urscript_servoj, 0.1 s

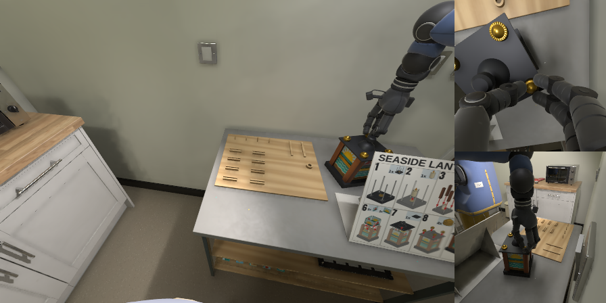R joints 117 39 -117 88 -83 20 141, 850 -339 191, 0 -1 -100, 99 -11 0, 9, tips 0 -17 176, 15 14 178, -15 14 177. Torso joints 589. Base. Camera 135 21 611, 70 24 -68, 32 -95 -1
servoj([2.0455, 0.6885, -2.0348, 1.5286, -1.4422, 0.3536, 2.4567])
rq_move(240)
set_thumb([0.000, -0.017, 0.176])
set_index([0.015, 0.014, 0.178])
set_middle([-0.015, 0.014, 0.177])
set_torso([0.589])
set_base([0.000, 0.000, 0.0000])

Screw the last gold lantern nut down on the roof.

servoj([2.0422, 0.6905, -2.0333, 1.5295, -1.4368, 0.3529, 2.4685])
rq_move(255)
set_thumb([0.000, -0.012, 0.175])
set_index([0.015, 0.013, 0.177])
set_middle([-0.015, 0.012, 0.177])
set_base([0.000, 0.000, -0.0001])
